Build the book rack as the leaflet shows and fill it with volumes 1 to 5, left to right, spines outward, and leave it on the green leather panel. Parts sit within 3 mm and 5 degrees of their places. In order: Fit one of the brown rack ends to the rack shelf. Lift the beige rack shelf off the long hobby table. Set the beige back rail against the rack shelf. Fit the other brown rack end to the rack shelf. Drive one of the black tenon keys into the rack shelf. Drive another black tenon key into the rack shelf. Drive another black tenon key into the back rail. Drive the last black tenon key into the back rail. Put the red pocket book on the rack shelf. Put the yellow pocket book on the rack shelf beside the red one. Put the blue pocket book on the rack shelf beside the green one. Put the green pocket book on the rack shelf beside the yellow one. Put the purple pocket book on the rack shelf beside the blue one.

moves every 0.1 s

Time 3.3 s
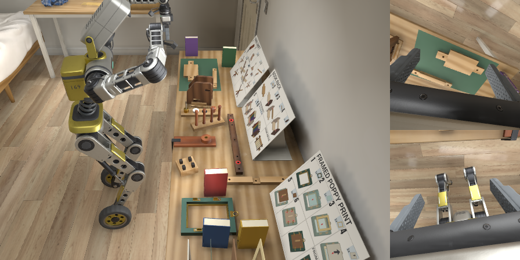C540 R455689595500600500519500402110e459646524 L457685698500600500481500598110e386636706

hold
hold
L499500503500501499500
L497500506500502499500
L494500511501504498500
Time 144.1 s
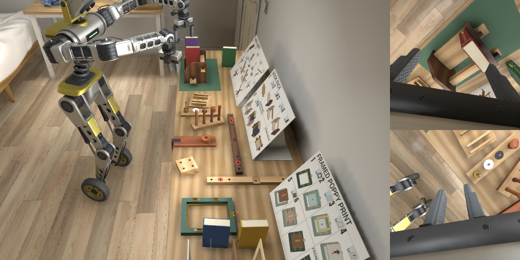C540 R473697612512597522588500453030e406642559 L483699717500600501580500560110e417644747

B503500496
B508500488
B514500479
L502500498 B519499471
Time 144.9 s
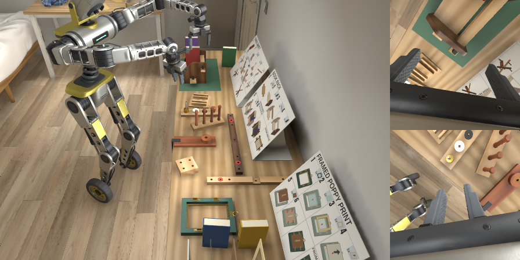C540 R481697582516597519578500438030e406642544 L511699684500600501589500545110e448644728

L500500499 B542497435
B546497430
R500501499 B549497426
L500500499 B551496422
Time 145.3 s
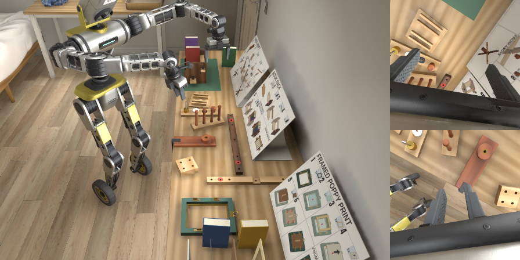C540 R484697551519597516566500425030e403642526 L531699646500600501596500528110e481644697

B553496419
B554496417
L500500499 B554496416
B554495415
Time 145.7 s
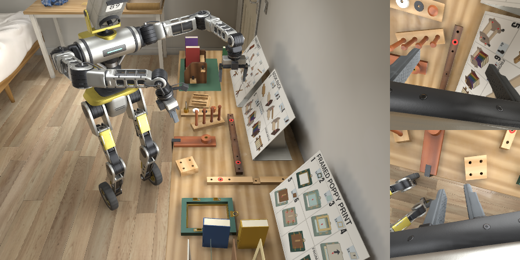C540 R479697509522597511546500411030e394642505 L548699590500600501600500504110e511644652

B554495416
B554496418
B552497421
B549497424
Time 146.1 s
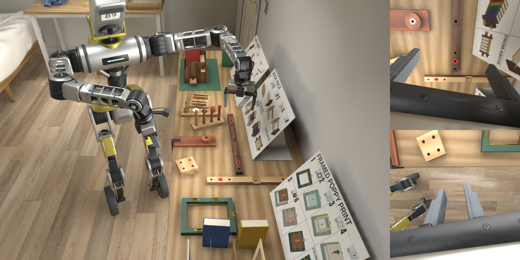C540 R461697466524597505520500402030e380642487 L549699525500600501597500476110e529644601

B546497428
B544497433
L500499501 B540498439
B535498446
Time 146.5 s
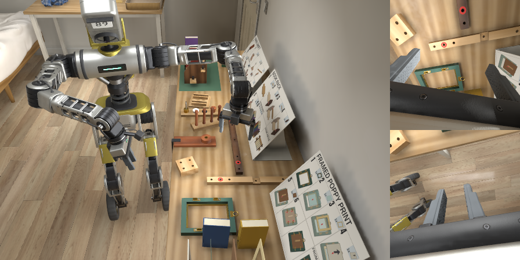C540 R442698440525597500501500400030e366642475 L540699480501600501591500458110e535644557

B531498453
B526499460
L500500501 B521500468
R501499501 B515500476
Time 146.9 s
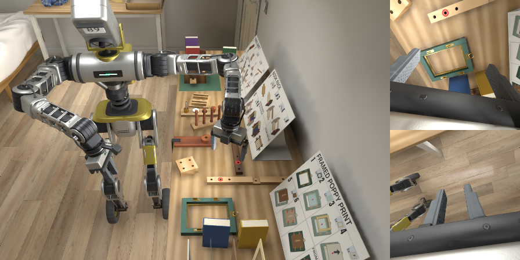C540 R429698427525597498490500400030e356642469 L531699458501600501586500449110e534644530

B510500485
R502499501 L501499501 B505500493
B508500498
B520500498
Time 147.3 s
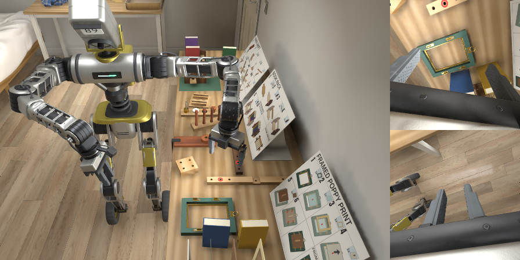C540 R426697424525597497487500401030e354642467 L529698451501600500585499447110e533644523

L500501499 B536500495
R499503496 B549500492
B556499490
B559499490
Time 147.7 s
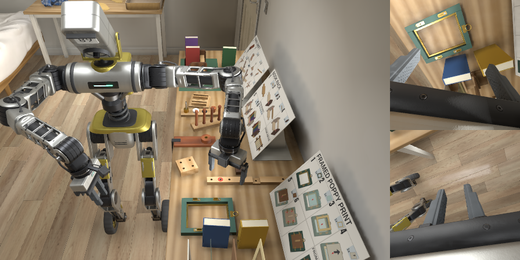C540 R424697401524597496485500401030e353642450 L527699426501600500583500444110e534644502

B556499490
B548500492
B535500494
B520500497
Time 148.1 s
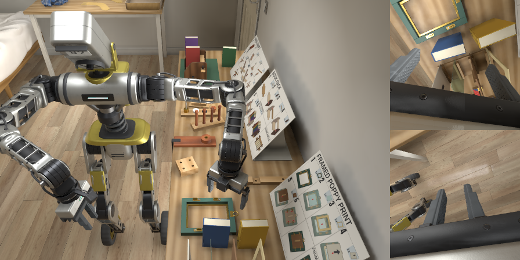C540 R422698382524597496483500401030e352642430 L525699405501600501582500443110e533644478

hold
hold
hold
hold
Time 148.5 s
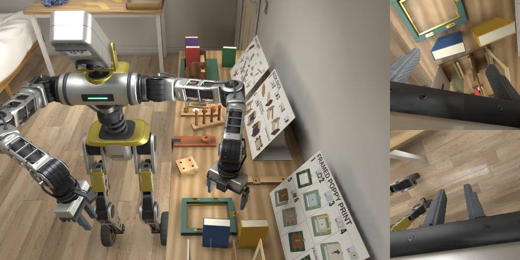C540 R422697382524597496483500401030e352642429 L525699405501600500582500443110e533644476

hold
hold
hold
L508507498500494500500
L518515496500487500500
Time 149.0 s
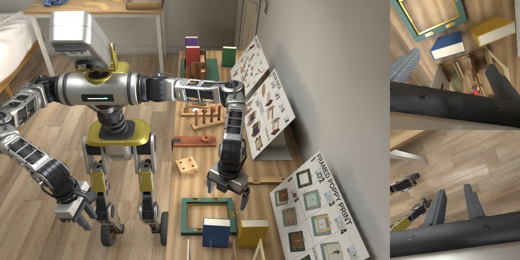C540 R422697382524597496483500401030e352642429 L526699404501600500584499445110e533644476

L530525495500479500500
L538531493500473500500
L542534492500470500500
L540532491500471500500
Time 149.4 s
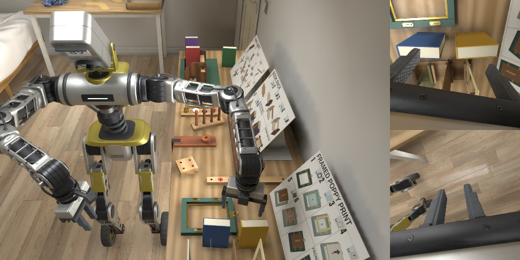C540 R422697382524597495483500401030e352642429 L541712402500600501598500479110e532648472

L532525494500477500500
L522517496499485500500
L511509497499492500500
hold
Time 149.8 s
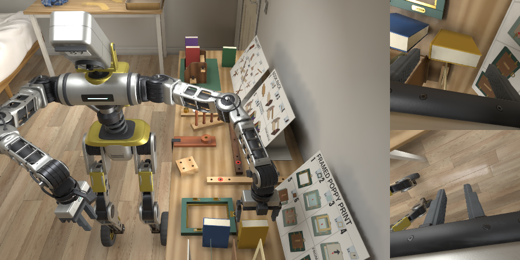C540 R422697382524597495483500401030e352642429 L551720400499600500600501504110e530652467

hold
hold
L500507500500501499500
L501516500
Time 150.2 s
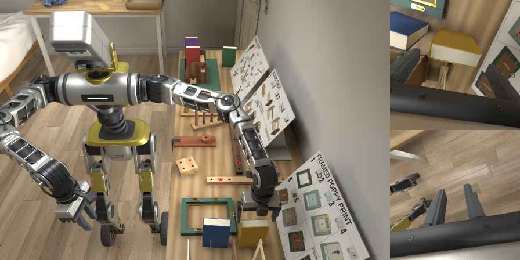C540 R422697382524597495483500401030e352642429 L551721400500600500600500504110e530652467

L501523500500502500500e497506495
L501524500e497506495
L500521500
L500517500
